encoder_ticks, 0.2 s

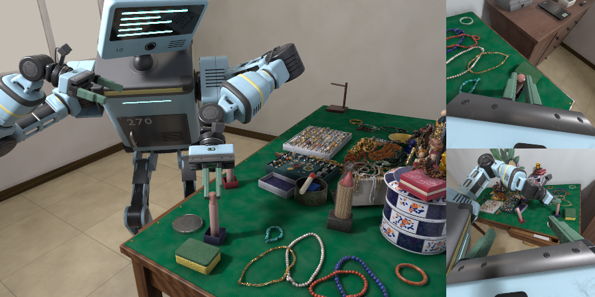R joints 104 41 -30 130 -78 66 4, 413 -56 318, 12 92 -37, 99 -14 -3, 110. L joints -24 138 53 111 -136 51 90, 673 216 128, 80 -4 -60, -6 -100 -1, 17. Torso joints 225. Camera 1335 219 532, -92 4 -40, 6 100 -4
3235,2519,1702,3532,1165,2793,2099,110,1778,3620,2650,3313,506,2624,3068,17,225

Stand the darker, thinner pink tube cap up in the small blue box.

3235,2519,1702,3532,1165,2793,2099,110,1778,3620,2650,3314,504,2624,3070,32,225
